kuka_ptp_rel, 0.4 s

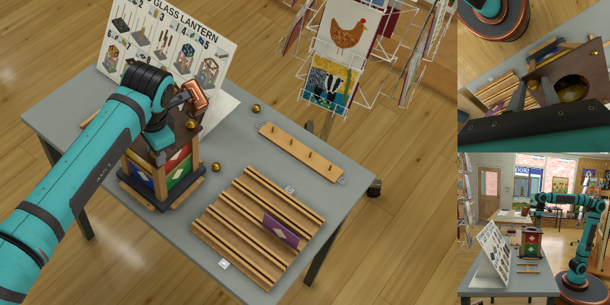R joints -13 -14 104 0 89 30, 502 100 214, 0 0 -100, 30 95 0, 33. Camera 78 -397 1172, 46 32 -83, 62 -78 4

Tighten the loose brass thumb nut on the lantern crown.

PTP_REL {A1 -0.14, A2 0.05, A3 -0.03, A4 -0.25, A5 0.07, A6 -46.42}
GRIP(32.2)
